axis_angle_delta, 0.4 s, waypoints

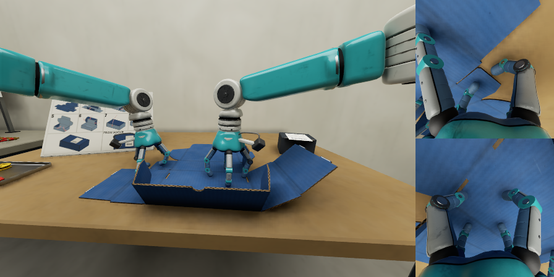R 527 -55 15, 0 1 -100, 8 100 1, 79, tips 0 -46 123, 46 0 123, 0 46 123, -46 0 123. L 602 180 3, -2 -17 -99, 9 98 -17, 32, tips 0 23 111, 96 0 109, 0 -23 111, -94 0 110. Base. Head 0 14. Camera 169 0 208, 97 0 -25, 0 -100 0

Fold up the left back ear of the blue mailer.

right position: 0.0 0.0 -1.2; rotation: -0.45 0.89 0.06 0.6; gripper: 7.9; thumb: 0.0 -0.1 0.0; index: 0.0 0.0 0.2; middle: 0.0 -0.1 -0.1; ring: -1.2 0.0 0.0
left position: 0.2 -1.2 -0.4; rotation: 0.99 -0.13 0.00 3.8; gripper: 3.3; thumb: 0.0 0.1 0.0; index: -0.1 0.0 0.0; middle: 0.0 0.0 0.0; ring: -0.2 0.0 -0.2
base: -0.1 0.0 0.0
head: 0.4 0.0
